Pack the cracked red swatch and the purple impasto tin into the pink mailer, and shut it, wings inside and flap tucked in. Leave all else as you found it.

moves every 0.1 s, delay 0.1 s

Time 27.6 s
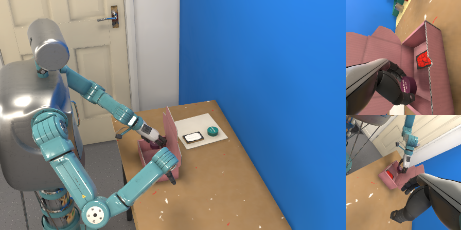C537 R495791551528595512482493598062t515508624i521585625m504585625e434781495 L476825632521588542411500545046t515485624i521424625m504424625e402787681

L500526501
L500520501t500487498i500509499m501504499
L499511500t500496500i500503500m500501500
Lt500501500i500499500m500499500
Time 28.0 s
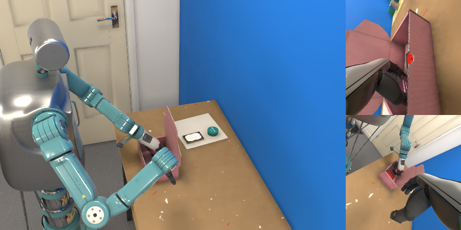C537 R495791551528595513482493598062t515508624i521585625m504585625e434781495 L477837632521588542411500545047t515485624i521424625m504424625e399790680

L500500500t500501500i500499500m500499500
Lt500501500i500498500m500498500
Lt500502500i500498500m500497500
Lt500505500i500494500m500493500
Lt500508500i500491500m500491500
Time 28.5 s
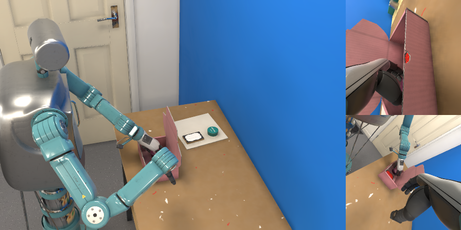C537 R495791551528595513482493598062t515508624i521585625m504585625e434781495 L477837632521588542411500545052t515488624i522421626m504422626e399790679

Lt500505500
Lt500502500
hold
hold
R502498514501493502500 L499484500
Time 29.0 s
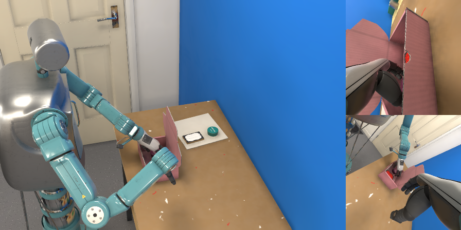C537 R495791551528595513482493598062t515508624i521585625m504585625e434781495 L477837632521588542411500545066t515494624i522413626m504413626e399790679

R505495527503485503500 L498468500t500498500i500502500m500501500e507492507
R507494533504482503500 L497460500500501500500t500494500i499503500m501502500e509489509
R506495533504483504500 L495459500500502500500t500498500i500501500e509489509
R505495533504483504500 L495461503499506501500t500496500i500502500m500502500
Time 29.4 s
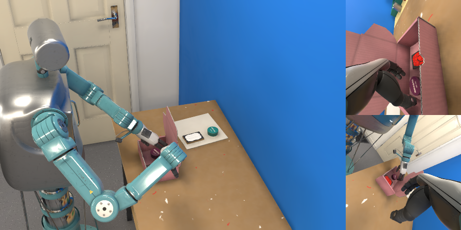C537 R497790560522595520465488593062t515508624i521585625m504585625e442779502 L476826632522588541411501546063t515492624i521414626m504414626e401788682

R506494533503482504500e527483524 L497466507497510501500t500502500i500500499m500501500
R507494533503482503500e526481525 L499472511496513502500
R506495532504483503500e524480528 L501476513496516502500t500502500i500499500
R506495533504483504500e523478531 L501478513496518502500
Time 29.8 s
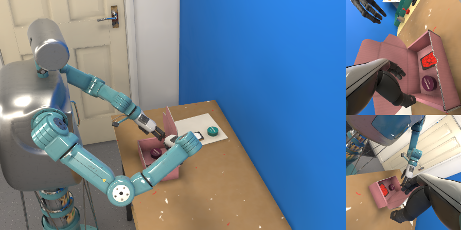C537 R499788575509595529443481580062t515508624i521585625m504585625e454773514 L474812634526590535418501557061t515491625i521415625m504415626e402782690

R507495533504483504500e523473533 L501479513496518502500
R507495534504483503500e521470538 L502479514495517502500
R506495531503484503500e517469542 L502478515495517502500
R503497519501490502500 L501479515495518502500
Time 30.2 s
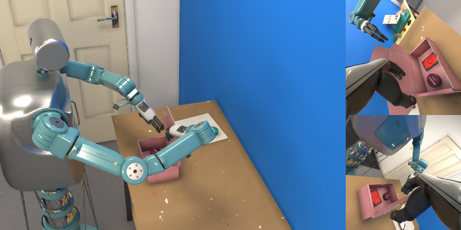C537 R501785589495593536426473561062t515508624i521585625m504585625e464762529 L475802639531592522436503576062t515492625i521414625m504415626e400772702

R501499507 L501479514495518502500
L502478513495518502500
L502478512495518502500
L503480513495517502500
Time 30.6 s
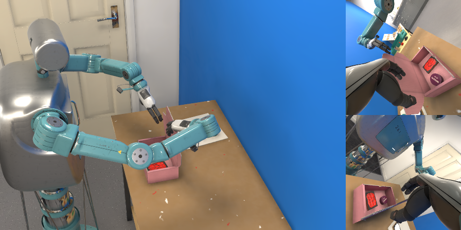C537 R501785594490593536421471554062t515508624i521585625m504585625e466756537 L476793645533594507458508590062t515492625i521414625m504415626e399763709

L503482513496517502500
L504486510496518502500
L506490506495518502500
L508495504495518502500
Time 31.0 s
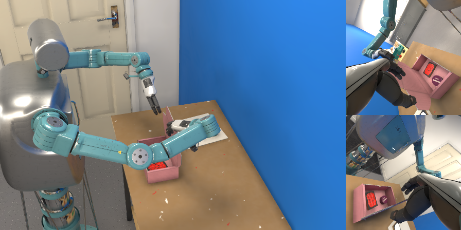C537 R501785594490593536421471554062t515508624i521585625m504585625e466756536 L477785650530595493482513598062t515492625i521414625m504415626e401758710

L510499503496518502500
L511501501496518502500
L511502501496518502500
L510501501496518501500
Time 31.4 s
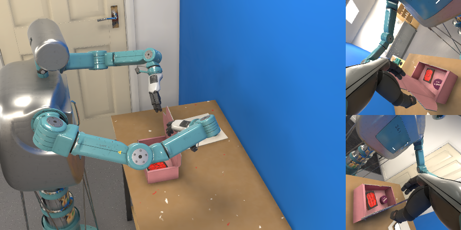C537 R501785594491593536421471554062t515508624i521585625m504585625e466756536 L481784651524595478508520598062t515492625i521414625m504415626e409758704

L510501501496517501500
L511502501496517502500
L510501501497516502500
L506500501498510501500
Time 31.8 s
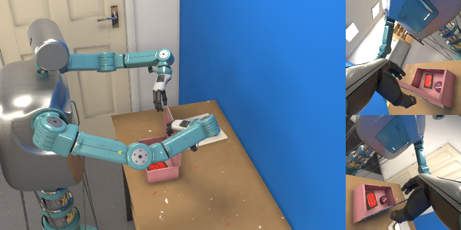C537 R501785594491593536421471554062t515508624i521585625m504585625e466756536 L485785651514593466533528590062t515492625i521414625m504415626e421754694

hold
L500501501
hold
R501503500501501500500 L501503499
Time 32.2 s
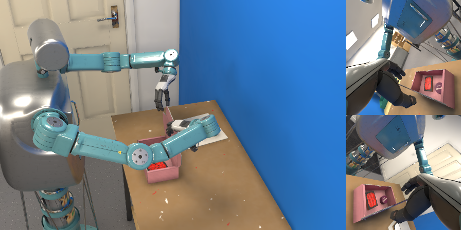C537 R501785594490593536421471554062t515508624i521585625m504585625e466756536 L486784651510592463541530586062t515492625i521414625m504415626e426751689

R500515500501505499500 L501515499500496499500
R499528501501509499500 L500529499500492499500
R499533502501511499500 L500533499500489499500
R499531502501512499500 L501530499499488498500e482519511
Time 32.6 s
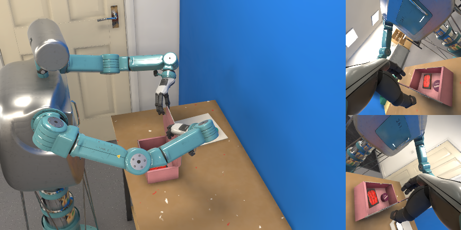C537 R501791595494593537425471559062t515508624i521585625m504585625e464761534 L487791650513593464536529589062t515492625i521414625m504415626e423756690

R498524502502514499500 L500523498499486498500
R497516501502515499500 L499516498499485498500
R496509501502516499500 L497509497499484498500
R496504500502517499500 L496504498499483498500
